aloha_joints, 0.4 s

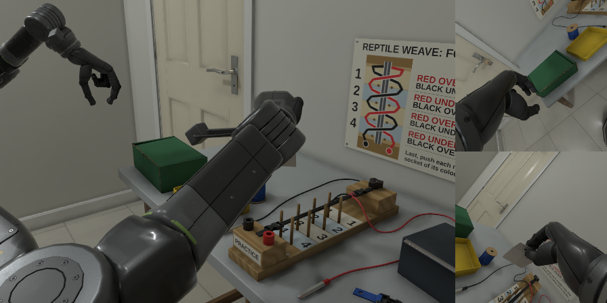R joints 78 75 -57 101 133 -29 -48, 573 -270 229, 53 48 -70, 46 53 71, 0, tips 15 40 124, 24 51 126, 6 50 125, -10 42 56, -22 42 51. L joints 112 67 -65 129 87 -93 52, 410 237 224, 0 1 -100, -99 17 0, 28, tips 15 -26 124, 24 -68 125, 7 -69 125, -10 -40 66, -21 -39 60. Torso joints 180. Base. Camera 142 -786 440, 51 79 -34, 84 -55 -1
[1.946, 1.175, -1.131, 2.258, 1.521, -1.618, 0.903, 0.29, 0.015, -0.026, 0.124, 0.024, -0.068, 0.125, 0.007, -0.069, 0.125, -0.010, -0.040, 0.066, -0.021, -0.039, 0.060, 1.366, 1.305, -0.989, 1.770, 2.319, -0.513, -0.841, 0.00, 0.015, 0.040, 0.124, 0.024, 0.051, 0.126, 0.006, 0.050, 0.125, -0.010, 0.042, 0.056, -0.022, 0.042, 0.051, 0.180, 0.000, 0.000, 0.000]

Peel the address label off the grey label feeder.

[1.943, 1.176, -1.133, 2.259, 1.518, -1.615, 0.903, 0.29, 0.015, -0.026, 0.124, 0.024, -0.069, 0.125, 0.007, -0.069, 0.125, -0.010, -0.040, 0.066, -0.021, -0.039, 0.060, 1.305, 1.171, -0.921, 1.835, 2.493, -0.604, -1.044, 0.00, 0.016, 0.053, 0.119, 0.021, 0.042, 0.122, 0.005, 0.044, 0.122, -0.010, 0.043, 0.056, -0.021, 0.042, 0.051, 0.181, 0.000, 0.000, 0.000]
